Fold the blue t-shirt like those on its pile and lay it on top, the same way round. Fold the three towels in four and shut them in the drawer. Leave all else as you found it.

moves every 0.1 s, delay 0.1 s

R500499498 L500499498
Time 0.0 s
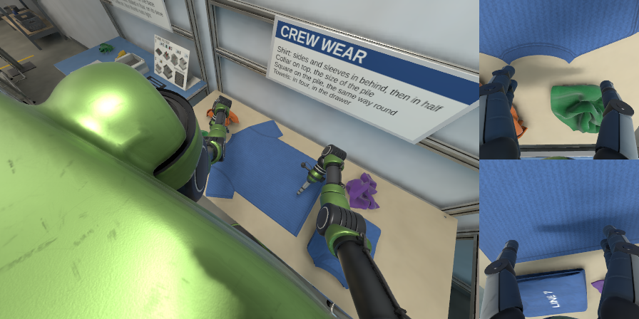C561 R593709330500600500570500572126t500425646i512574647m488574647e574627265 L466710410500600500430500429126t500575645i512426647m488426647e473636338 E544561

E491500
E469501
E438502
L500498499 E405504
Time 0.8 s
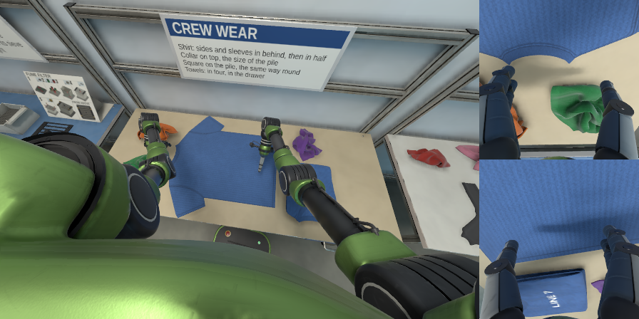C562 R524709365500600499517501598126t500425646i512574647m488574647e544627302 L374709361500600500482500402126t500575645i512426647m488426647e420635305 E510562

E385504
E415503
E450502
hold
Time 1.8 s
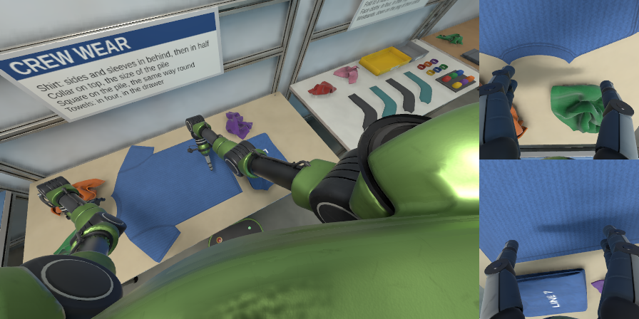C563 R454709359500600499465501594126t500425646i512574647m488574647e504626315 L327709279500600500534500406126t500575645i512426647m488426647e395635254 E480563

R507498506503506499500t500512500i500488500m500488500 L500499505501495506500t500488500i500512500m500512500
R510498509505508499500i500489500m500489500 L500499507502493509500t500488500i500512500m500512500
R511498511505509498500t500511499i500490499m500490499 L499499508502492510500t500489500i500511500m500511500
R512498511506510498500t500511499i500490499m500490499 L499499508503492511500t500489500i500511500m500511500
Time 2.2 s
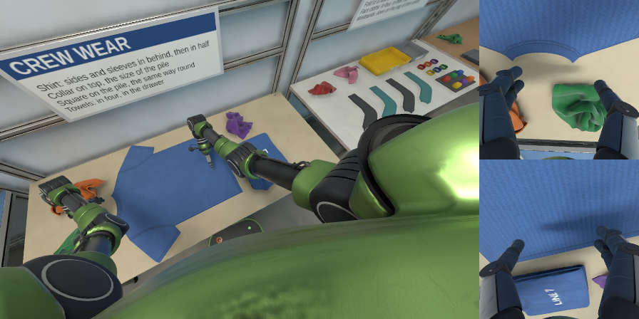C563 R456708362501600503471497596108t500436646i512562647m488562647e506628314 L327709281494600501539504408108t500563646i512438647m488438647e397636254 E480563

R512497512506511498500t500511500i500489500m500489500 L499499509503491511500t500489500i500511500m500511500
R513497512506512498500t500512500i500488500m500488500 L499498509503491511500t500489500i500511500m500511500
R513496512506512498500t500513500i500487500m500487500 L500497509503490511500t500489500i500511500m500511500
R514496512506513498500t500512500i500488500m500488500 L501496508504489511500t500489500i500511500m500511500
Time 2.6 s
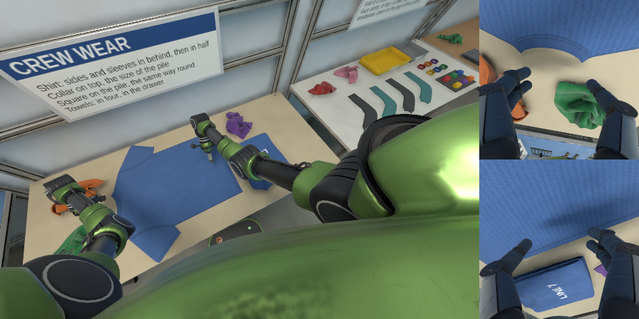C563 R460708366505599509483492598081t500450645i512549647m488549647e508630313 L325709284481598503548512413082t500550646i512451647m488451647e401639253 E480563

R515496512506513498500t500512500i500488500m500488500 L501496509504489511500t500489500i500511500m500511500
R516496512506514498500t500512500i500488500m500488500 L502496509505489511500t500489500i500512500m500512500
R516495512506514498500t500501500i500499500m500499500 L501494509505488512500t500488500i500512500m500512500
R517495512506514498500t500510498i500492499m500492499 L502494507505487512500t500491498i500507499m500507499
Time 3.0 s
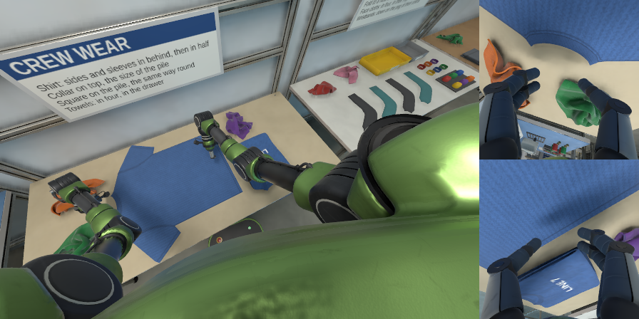C563 R464707370509598515498485599052t500465646i512535647m488535647e511632312 L325708287468595504556522420055t500537646i512464647m488464647e405641252 E480563

R518495511506515498500t500504500i500497500m500497500 L503493508506486512500t500497500i500503500m500503500
R518494511507516499500t500505500i500495500m500495500 L504493507506486511500t500492498i500506499m500506499
R518494511507516499500t500507499i500494499m500494499 L505492507506486511500t500482495i500514497m500514497
R519494510506516499500t500519495i500485497m500485497 L506491506507485511500t500495499i500504499m500504499
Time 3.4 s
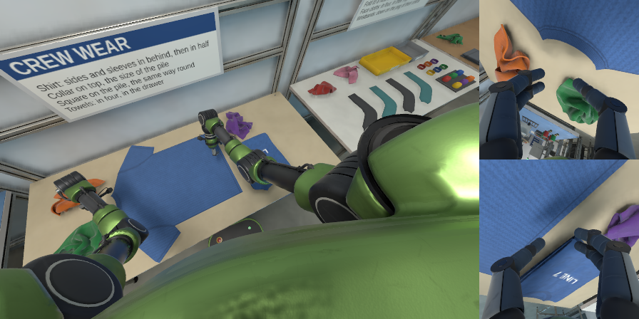C563 R470705375514597520515478596044t500470645i512531646m488531646e515635311 L325706290455589504564535432039t500528645i512472646m488472646e410644251 E480563

R520493509506517498500t500504500i500497500m500497500 L507491506507485511500t500506502i500497501m500497501
R521494509506518499500t500493502i500503501m500503501 L508491506508484510500i500493502m500493502
R521494508506518499500i500507502m500507502 L509491505508483510500
R521493507506518499500 L511490504509483510500
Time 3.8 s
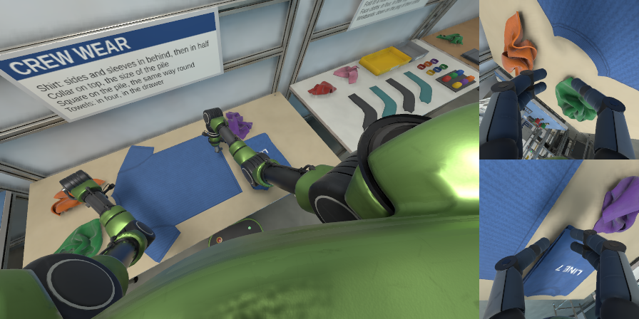C563 R476703378520595523533471590035t500474645i512526646m488526646e519638309 L327703292444583502570548447039t500529645i512472647m488472647e414647249 E480563

R521493506505519499500 L512490503509483509500
R521493506505519500500 L513490502509482509500
R521493505505519500500 L514490501509482508500
R522494504505519500500 L516491501510481507500
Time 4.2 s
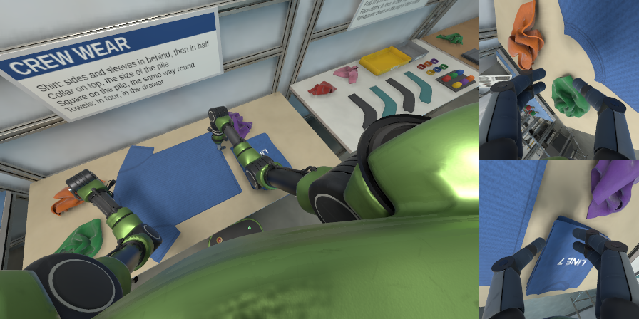C563 R483701380526594524551466579042t500470646i512529647m488529647e522640308 L330700293436577498573560467041t500530646i512471647m488471647e420649247 E480563

R522493504505520500500 L517491501510481507500
R522494502505520501500 L518492500511481506500
R521494502505520501500 L519492499511481506500
R521494501504520501500 L521493498511481505500
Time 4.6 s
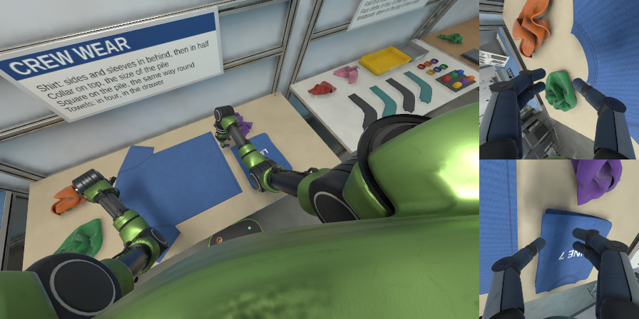C563 R490699382531592523567462564042t500470646i512529647m488529647e526643305 L335697294431572492573568491041t500530646i512471647m488471647e425651244 E480563

R521494500504520501500 L522493498512480504500
R520494499504521502500 L523493498512480503500
R520494498504521502500 L524494498512480502500
R519495497504521503500 L525495498512480502500
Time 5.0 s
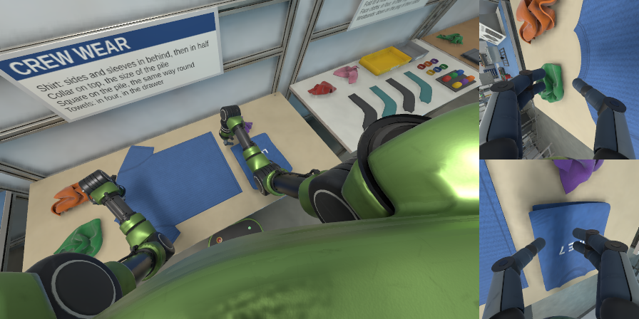C563 R496697382534592519581461544042t500470646i512529647m488529647e530645302 L342695293431571485569571516041t500530646i512471647m488471647e431653240 E480563

R519495497503520503500 L526496497512480501500
R518495496503520503500 L527496497512481500500
R517495496503520503500 L528497497512481499500
R517496495503520504500 L528497497512481499500
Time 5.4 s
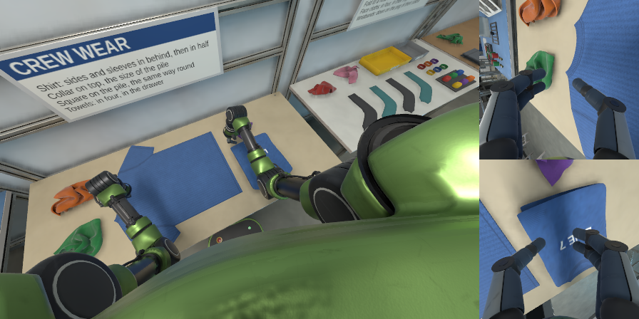C563 R502696381535593514590462523042t500470646i512529647m488529647e533647299 L350694292434572480562567541041t500530646i512471647m488471647e436654236 E480563

R516496495503519504500 L529498497512481498500
R515496494503519505500 L530498498512481497500
R514496494502519505500 L530498498512481496500
R513496494502519505500 L530498498512482496500
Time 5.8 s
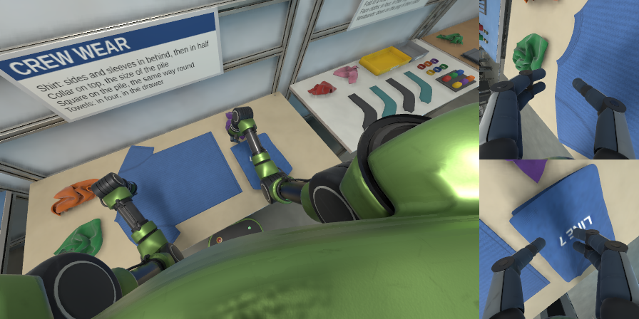C563 R507695380533594510594467501042t500470646i512529647m488529647e536649295 L360693292441577476552559562041t500530646i512471647m488471647e440655232 E480563

R512496494502518505500 L531499499512482495500
R512496494502518505500 L531499499512483494500
R511496493502518505500 L531499499512483494500
R510496493502517506500 L531498500511484493500
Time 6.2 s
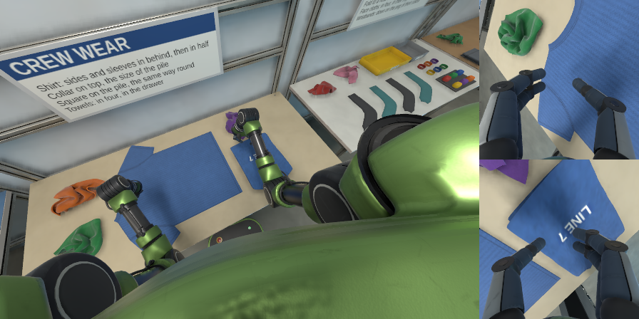C563 R511694378529596505594472480042t500470646i512529647m488529647e539650292 L370693292451584476540547579041t500530646i512471647m488471647e445655227 E480563

R510496493502517506500 L531498500511484493500
R509497493501516506500 L531498500511485492500
R508496494501516506500 L530498501511485492500
R508496494501515506500 L530497501510486492500
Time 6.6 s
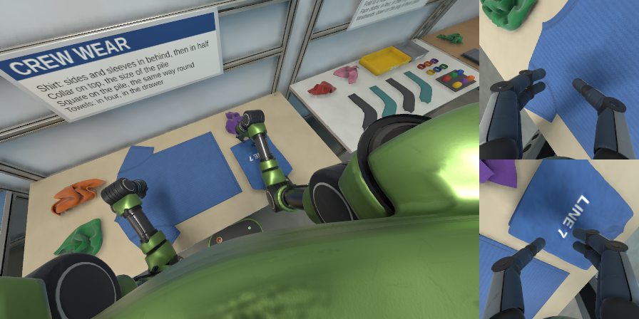C563 R514693376523597501590479462042t500470646i512529647m488529647e541652288 L380693292462590479528533590041t500530646i512471647m488471647e449655222 E480563

R507496494502515506500 L529497501510486492500
R506496494502514506500 L529496501509487491500
R506496493502514506500 L528496502509487491500
R506495494501513506500 L528496502509488491500
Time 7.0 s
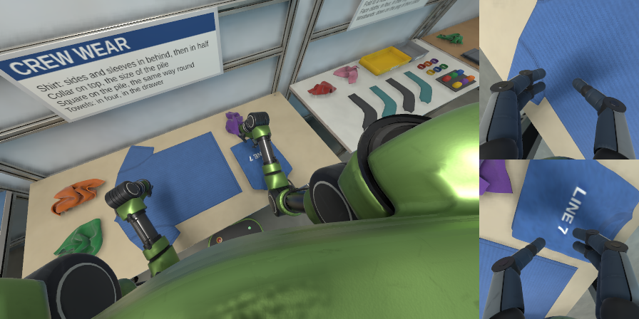C563 R516692374516599500583486447042t500470646i512529647m488529647e543653284 L390692293474595484516521597041t500530646i512471647m488471647e452654217 E480563

R505495494501512506500 L527495502509489491500
R505496495501512506500 L526495501508489491500
R504496495501511506500 L525494502507490491500
R504495495501511506500 L524494502507490491500
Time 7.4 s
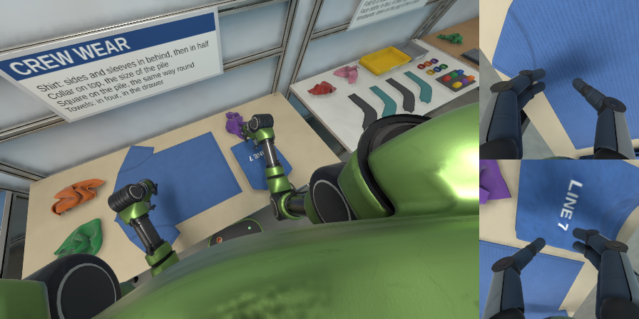C563 R517690372509600499576492435042t500470646i512529647m488529647e545654280 L399691294485598491504510599041t500530646i512471647m488471647e455653213 E480563

R504495495501511506500 L523494502507491491500
R503495496501510506500 L522493502507491491500
R503495496501509505500 L521494501506492492500
R502497497501506504500 L515495501
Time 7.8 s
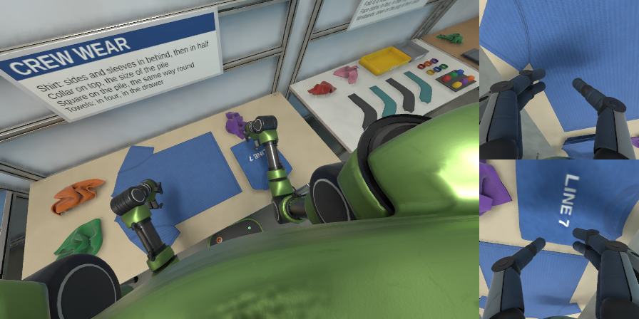C563 R518689371502600499568498426042t500470646i512529647m488529647e546654277 L407689295496600497494502600041t500530646i512471647m488471647e457653210 E480563

R502498498 L508497500502498497500
hold
L501500499
hold
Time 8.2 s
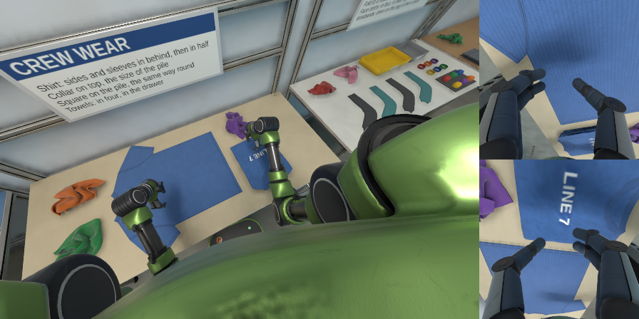C563 R518688371500600500564500424042t500470646i512529647m488529647e546654276 L410688296500600500491500600041t500530646i512471647m488471647e457652208 E480563

hold
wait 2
R501499498 L501499498
hold
hold
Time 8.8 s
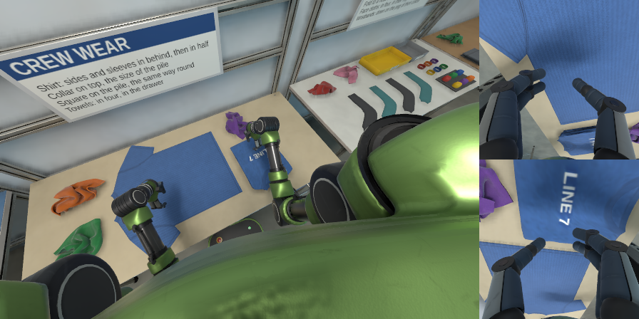C563 R518688371500600500565500424042t500470646i512529647m488529647e546654276 L410688295500600500492500600041t500530646i512471647m488471647e457652208 E480563

hold
hold
B493503503
B481508507
B468514511
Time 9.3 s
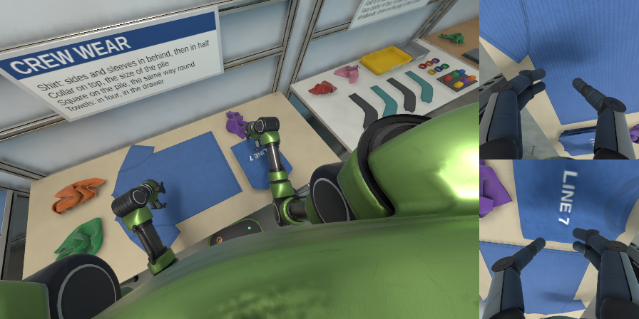C563 R518688370500600500565500424042t500470646i512529647m488529647e546654274 L410688295500600499492501600041t500530646i512471647m488471647e457652206 E480563

B458519515
B450522519
B445524520
L499500500 B445524520
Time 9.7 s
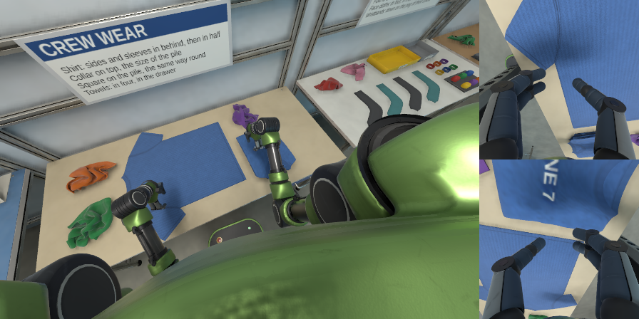C563 R519688370500600500565500424042t500470646i512529647m488529647e547654277 L410688294500600500491500600041t500530646i512471647m488471647e458652210 E480563

R500501502 B449522519
B456519517
B465515513
B476511509
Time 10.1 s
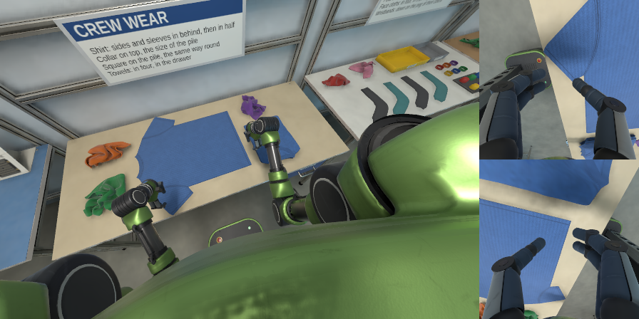C563 R518688372500600500565500424042t500470646i512529647m488529647e547654279 L410688296500600500492500600041t500530646i512471647m488471647e458652212 E480563

B489505504
hold
hold
hold
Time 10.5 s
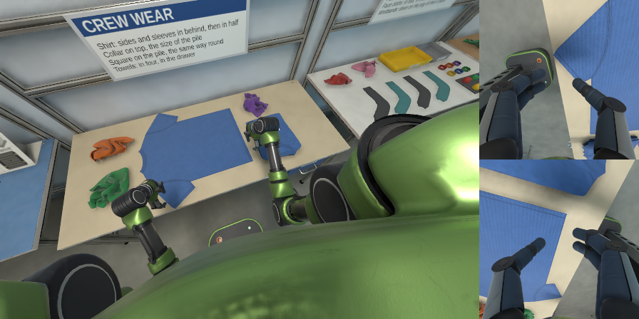C563 R518688371500600500565500424042t500470646i512529647m488529647e547654277 L410688296500600500492500600041t500530646i512471647m488471647e458652209 E480563

hold
hold
hold
hold
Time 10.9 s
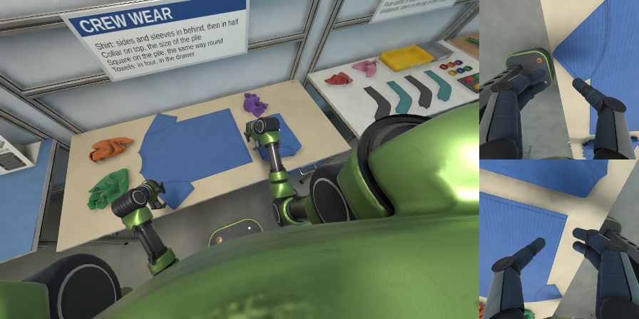C563 R518688370500600500565500424042t500470646i512529647m488529647e546654275 L410688295500600500492500600041t500530646i512471647m488471647e458652207 E480563

hold
hold
hold
hold
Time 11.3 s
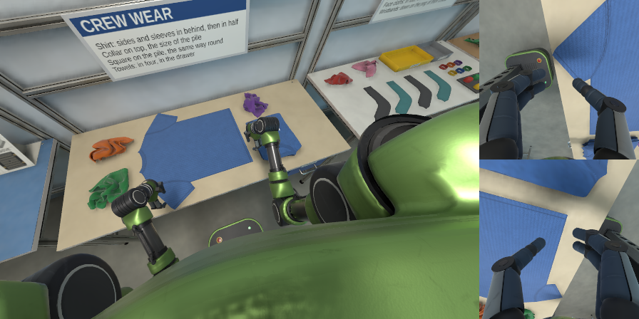C563 R518688371500600500565500424042t500470646i512529647m488529647e546654275 L410688295500600500492500600041t500530646i512471647m488471647e458652207 E480563

hold
E501500
E513497
E535493
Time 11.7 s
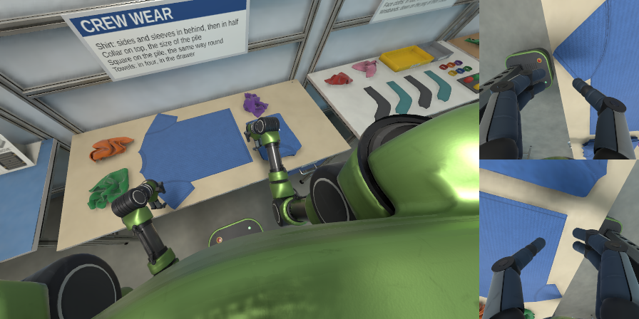C563 R519688371500600500564500423042t500470646i512529647m488529647e547654275 L410688296500600500492500600041t500530646i512471647m488471647e458652208 E480563

E554489
E556489
E539493
hold
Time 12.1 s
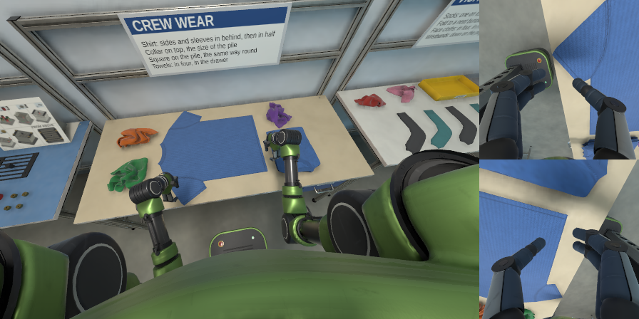C560 R546689363500600500547500412042t500470646i512529647m488529647e554655264 L425689312500600500512500599041t500530646i512471647m488471647e453653216 E492561

hold
hold
hold
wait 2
R500500499 L500500499
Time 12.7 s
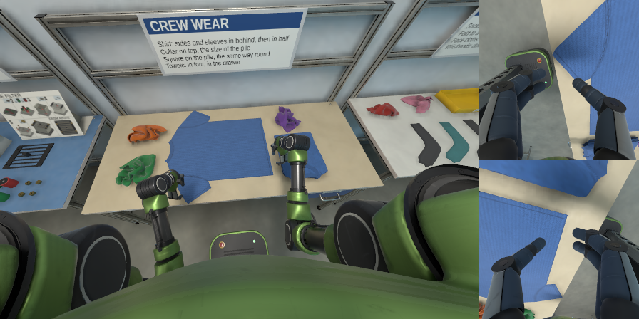C560 R552689361500600500543500410042t500470646i512529647m488529647e555655262 L428689315500600500517500599041t500530646i512471647m488471647e452653218 E494560

R500504499e500505501 L500504499e500505501
R500512499e500512501 L500512499e500513501
R500521499e500521500 L500521499e500521500
R500529499e500526499 L500529499e500525500
R500532499e500527499 L500532499e500527499
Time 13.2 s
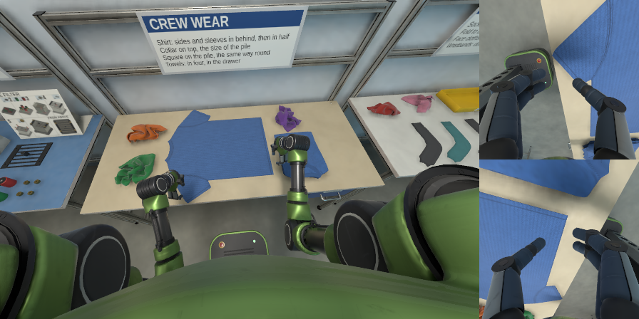C560 R552689361500600500543500410042t500470646i512529647m488529647e555655262 L428689315500600500517500599041t500530646i512471647m488471647e452653218 E494560

R500530499e500527500 L500530499e500527500
R500528499e500527500 L500528499e500527500
R500526499e500527500 L500527499e500527500
R500526499e500527500 L500527499e500527500
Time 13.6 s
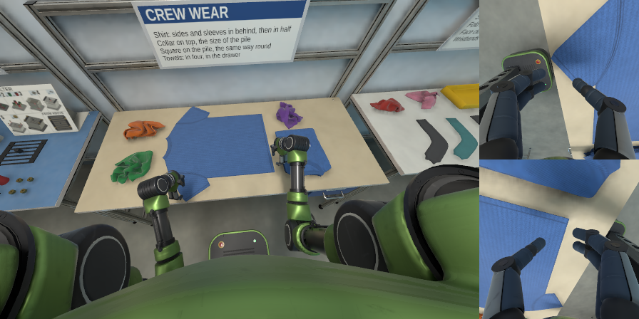C560 R552691361500600500543500410042t500470646i512529647m488529647e555655261 L428690315500600500517500599041t500530646i512471647m488471647e452653218 E494560

R500526499e500527501 L500526499e500527501
R500523499e500527501 L500523499e499528501
R500517499e500524502 L500517499e499525502
hold
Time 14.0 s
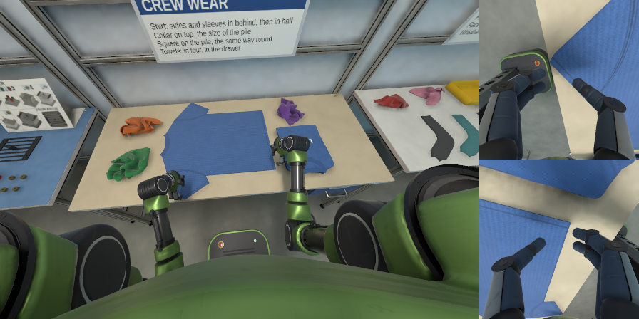C560 R552691361500600500543500410042t500470646i512529647m488529647e555655262 L428690315500600500517500599041t500530646i512471647m488471647e452653218 E494560

hold
hold
hold
R498506500 L500506501
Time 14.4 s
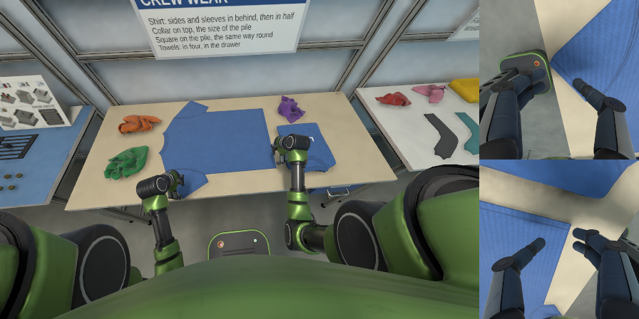C560 R552689361500600500543500410042t500470646i512529647m488529647e555655262 L428689315500600500517500599041t500530646i512471647m488471647e452653218 E494560

R496511501 L500511504
R494517502 L501517506
R493521502 L501521507
R492523502 L501523508
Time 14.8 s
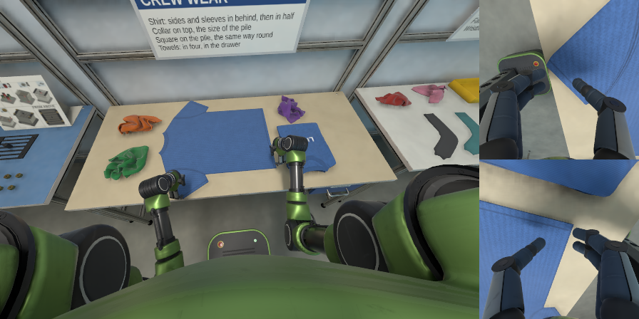C560 R550693362500600500543500410042t500470646i512529647m488529647e555655262 L428693317500600500517500599041t500530646i512471647m488471647e452653219 E494560

R492523502 L500523508
R494521502 L500522506
R496519501 L500519503
R498513500 L500513501
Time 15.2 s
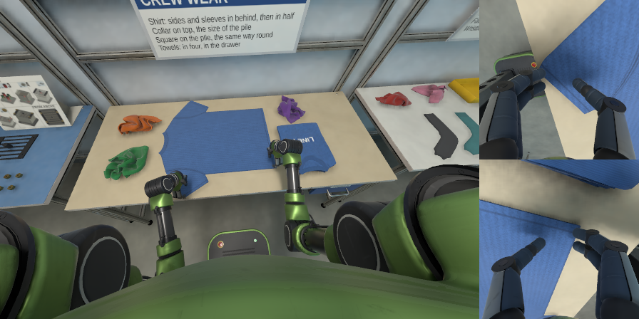C560 R548700363500600500543500410042t500470646i512529647m488529647e555655261 L428700319500600500517501599041t500530646i512471647m488471647e451653220 E494560

hold
hold
hold
hold
R500500499 L500500499
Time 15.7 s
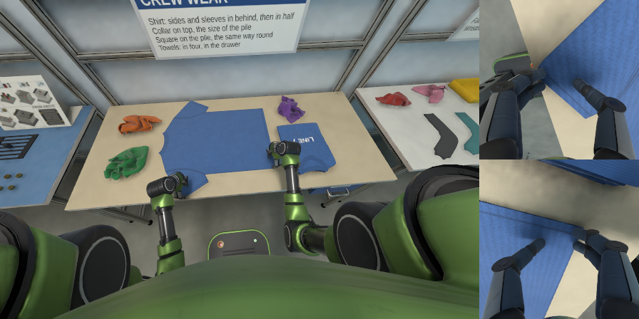C560 R548703363500600500543500410042t500470646i512529647m488529647e555655261 L428703320500600500517500599041t500530646i512471647m488471647e451653220 E494560

R500501499 L500501499
R500503499 L500502499
R500503499 L500503499
R500503499 L500503499
R500503499 L500503499
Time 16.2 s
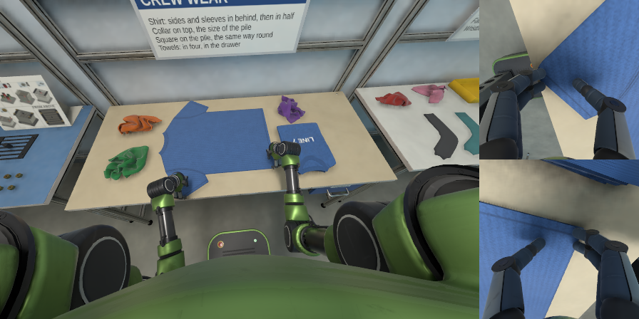C560 R548704363500600500543500410042t500470646i512529647m488529647e555655261 L428704320500600500517500599041t500530646i512471647m488471647e451653220 E494560

R500504499 L500503499
R500504499 L500503499
R501504499 L500503499
R501503499 L500503499
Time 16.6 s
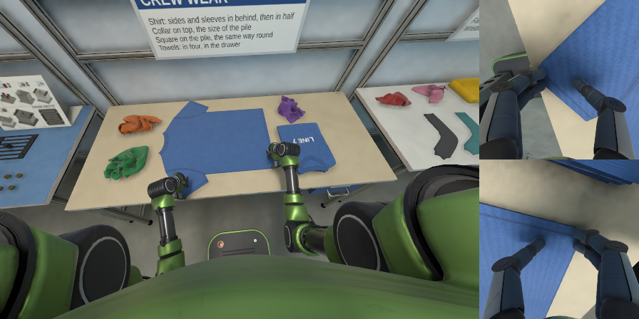C560 R548705363500600500543500410042t500470646i512529647m488529647e555655261 L428705320500600500517500599041t500530646i512471647m488471647e451653220 E494560

R500504499 L500503499
R500503499 L500503500
L500503500m500499500
hold
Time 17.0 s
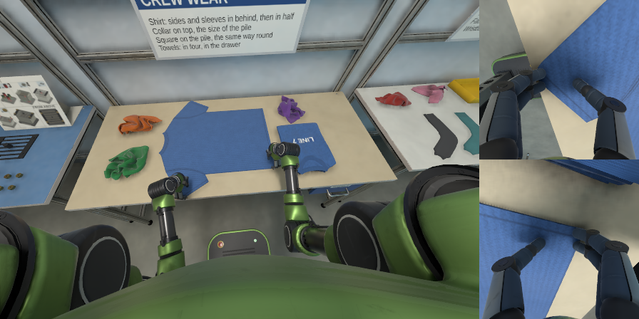C560 R548705363500600500543500410042t500470646i512529646m488529647e555655261 L428705320500600500517500599041t500530646i512471647m488471646e451653221 E494560

R500502499i500501501m500501500 Lt500501500
hold
L500502499
hold
Ri500502501 Li500499500
Rm500501500 Lm500499501
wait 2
Rt500505500i500496500m500495500 Lt500496500i500505500m500504500
Lt500495500
R500503499t500505500i500495500m500495500 Li500505500m500505500
Rt500505500i500496500m500495500 Lt500495500i500505500m500504500
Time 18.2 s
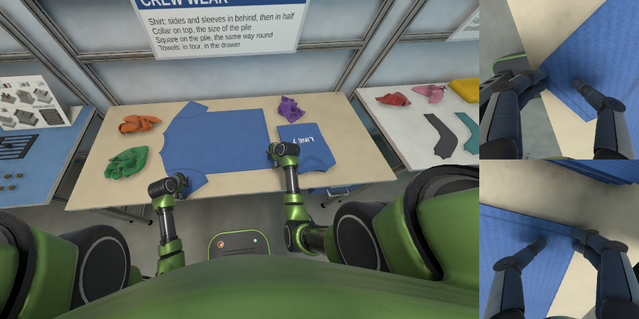C560 R548705363500600500543500410037t500473646i512527646m488526647e555655261 L428705320500600500517500599037t500528645i512474647m488473646e451653221 E494560

R500502499t500505500i500496501m500495500 Lt500495500i500505500m500504500
Rt500505500i500496501m500495500 Lt500495500i500505500m500504500
Rt500506500i500496501m500495500 Lt500495500i500505500m500504500
R500503499t500506500i500496500m500495500 Lt500495500i500505500m500504501
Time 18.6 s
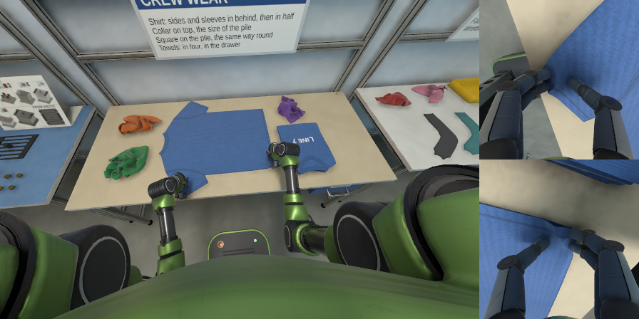C560 R548705363500600500543500410027t500478646i512523646m488521646e555655261 L428705320500600500517500599027t500523645i512479647m488477646e451653220 E494560

Rt500506500i500496500m500495500 Lt500495500i500505500m500503501
R500502499t500506499i500496500m500495500 L500503499t500495500i500505500m500504500
Rt500506500i500496501m500495500 Lt500495500i500505500m500504500
Rt500506500i500497501m500495500 L500502499t500495500i500505500m500504500
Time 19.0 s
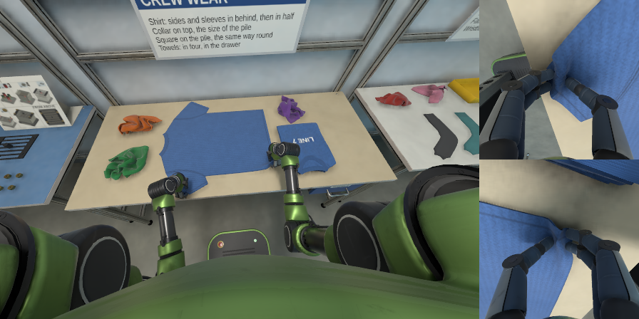C560 R548705363500600500543500410015t500484646i512518646m488516646e555655261 L428705320500600500517500599017t500518645i512485647m488482646e451653220 E494560

R500503499t500505500i500497501m500495500 Lt500495500i500505500m500504501
Rt500506500i500496501m500495500 Lt500495500i500505500m500504501
Rt500506500i500496501m500495500 Lt500495500i500505500m500504500
R500502499t500506500i500496501m500495500 L500503499t500495500i500505500m500505500
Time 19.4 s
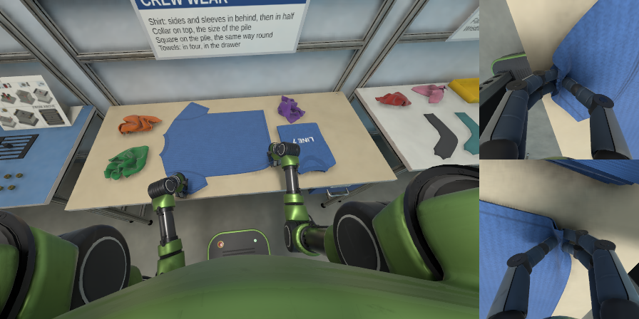C560 R548705363500600500543500410005t500490646i512513646m488511647e555655261 L428705320500600500517500599007t500513645i512490647m488487646e451653220 E494560

Rt500507499i500495500m500494500 Lt500495500i500505500m500504500
Rt500502499i500494500m500493500 L500502499t500495500i500506500m500504501
Ri500494500m500497499 Lt500500499i500506500m500504501
Rt500512495i500493497m500492496 Lt500500499i500506499m500505500
